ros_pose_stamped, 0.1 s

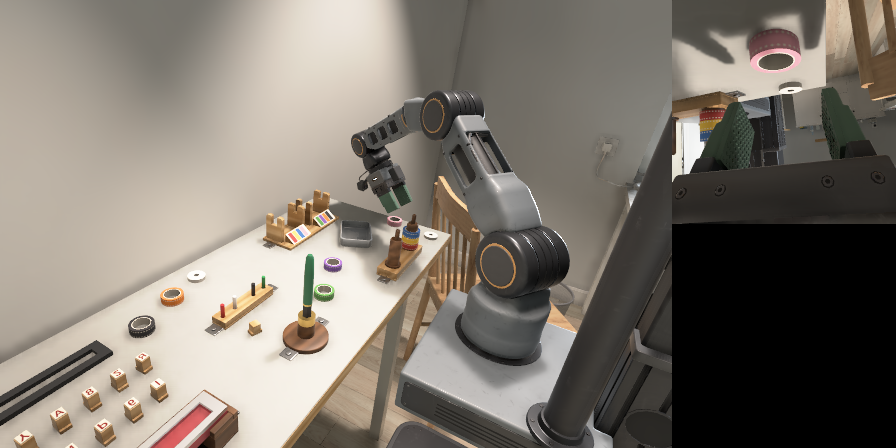R 401 -292 64, -64 8 -76, -12 -99 0, 62. Base. Camera 46 704 494, 43 -79 -44, -86 -51 7
pose: {position: {x: 0.4006, y: -0.2921, z: 0.0643}, orientation: {x: -0.937, y: 0.058, z: 0.343, w: 0.023}}
gripper: {position: 0.0620}
base: {forward: 0.0000, left: 0.0000, turn_left: 0.000}

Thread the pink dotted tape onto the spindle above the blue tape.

pose: {position: {x: 0.4006, y: -0.2917, z: 0.0617}, orientation: {x: -0.938, y: 0.058, z: 0.341, w: 0.024}}
